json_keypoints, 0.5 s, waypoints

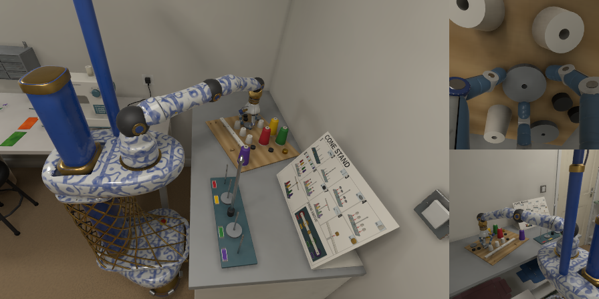R 592 386 873, 0 1 -100, -8 100 1, 56, tips 0 -34 147, 34 19 147, -30 17 147. Base. Camera 274 -671 1603, 13 74 -66, 99 -10 9
{"arm": {"points": [592.7, 384.4, 993.3, 595.4, 347.8, 873.0, 589.0, 423.5, 873.7], "thumb": [0.0, -34.0, 146.9], "index": [34.3, 19.4, 147.5], "middle": [-30.0, 17.2, 147.0]}, "base": [0.0, 0.0, 0.000]}

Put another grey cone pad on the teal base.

{"arm": {"points": [584.0, 359.1, 1031.4, 585.3, 332.7, 911.1, 582.1, 388.1, 911.7], "thumb": [0.0, -21.1, 143.2], "index": [18.2, 10.4, 142.7], "middle": [-14.5, 7.7, 141.2]}, "base": [0.1, 0.0, 0.000]}
